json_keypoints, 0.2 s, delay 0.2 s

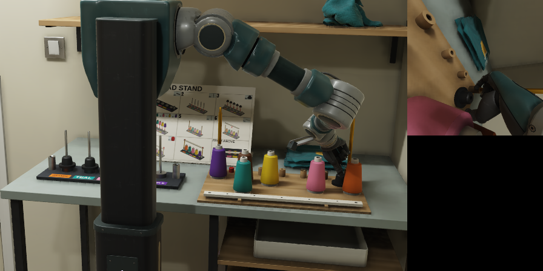R 501 -534 52, 0 -51 -86, 100 -1 1, 34, tips 15 13 124, 15 80 125, 7 44 74, -10 40 66, -22 39 59. Base. Camera -1193 -333 602, 96 14 -26, 15 -99 2
{"arm": {"points": [500.8, -472.6, 155.1, 473.5, -533.9, 52.0, 527.7, -534.6, 52.4], "thumb": [15.4, 12.8, 124.4], "index": [15.1, 80.2, 125.3], "middle": [6.7, 43.8, 73.7], "ring": [-9.7, 40.1, 66.1], "little": [-21.5, 39.3, 59.3]}, "base": [0.0, 0.0, 0.000]}

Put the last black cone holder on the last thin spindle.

{"arm": {"points": [501.0, -473.5, 140.4, 473.9, -534.9, 37.3, 528.1, -535.6, 37.7], "thumb": [15.5, 12.1, 124.4], "index": [15.2, 80.3, 125.2], "middle": [6.7, 43.8, 73.8], "ring": [-9.9, 40.1, 65.5], "little": [-21.3, 39.3, 59.4]}, "base": [0.0, 0.1, 0.000]}
